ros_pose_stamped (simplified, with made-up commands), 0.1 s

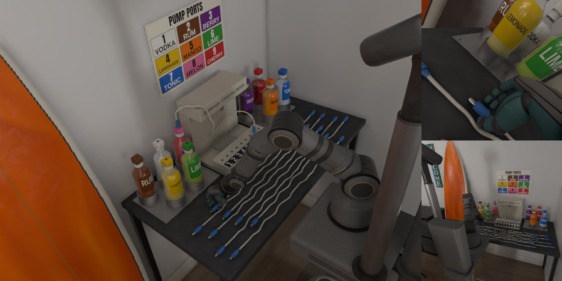R 519 148 13, 0 10 -100, 100 0 0, 24, tips 13 21 104, 20 58 105, 5 58 105. Base. Camera -172 797 1072, 56 -55 -62, -75 -65 -11
pose: {position: {x: 0.5194, y: 0.1484, z: 0.0131}, orientation: {x: -0.707, y: -0.706, z: -0.036, w: 0.033}}
gripper: {position: 0.0241}
thumb: {thumb_x: 0.0129, thumb_y: 0.0211, thumb_z: 0.1041}
index: {index_x: 0.0196, index_y: 0.0580, index_z: 0.1051}
middle: {middle_x: 0.0051, middle_y: 0.0577, middle_z: 0.1052}
base: {forward: 0.0000, left: 0.0000, turn_left: 0.000}

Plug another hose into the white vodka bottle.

pose: {position: {x: 0.5197, y: 0.1487, z: 0.0110}, orientation: {x: -0.707, y: -0.706, z: -0.036, w: 0.033}}
thumb: {thumb_x: 0.0128, thumb_y: 0.0212, thumb_z: 0.1040}
middle: {middle_x: 0.0050, middle_y: 0.0582, middle_z: 0.1051}
